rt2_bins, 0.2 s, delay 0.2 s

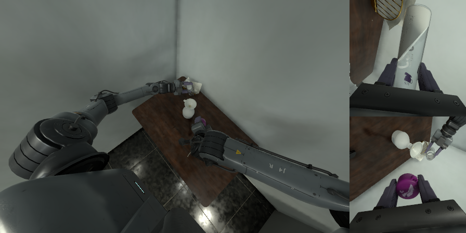R 425 72 1129, 62 36 -70, 11 84 53, 47. L 641 314 981, 81 -53 -26, 45 26 86, 49. Base. Camera 200 39 1698, 26 25 -93, 70 -72 0

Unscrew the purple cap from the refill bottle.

0 128 128 128 128 128 128 154 126 127 128 139 117 128 149 128 128 128
